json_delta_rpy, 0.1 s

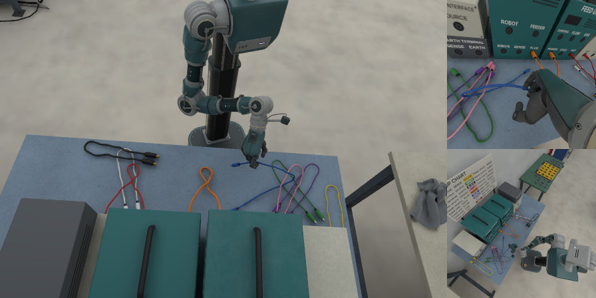R 460 -41 115, 31 25 -92, 64 -77 0, 18, tips 17 23 106, 17 70 108, 7 43 74, -10 40 66, -22 39 60. Base. Camera 869 -408 1108, -44 22 -87, 31 95 8

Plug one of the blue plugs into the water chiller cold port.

{}
